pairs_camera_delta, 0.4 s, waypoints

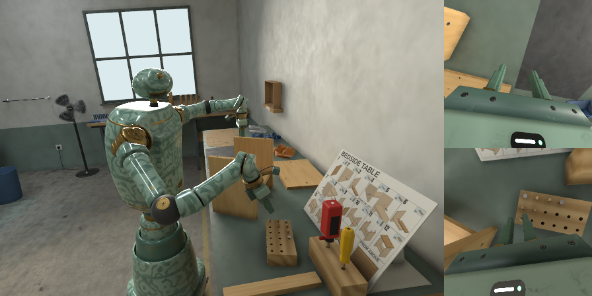R 173 220 915, 46 80 39, 26 29 -92, 19. L 118 -58 1478, 5 95 32, -12 -31 94, 50. Base. Camera 1443, -7 -94 -32

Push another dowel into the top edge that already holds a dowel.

R: position x=+7 y=+39 z=+11 | L: position x=+0 y=+0 z=+0 | base forward=+0 left=+0 turn_left=+0.0
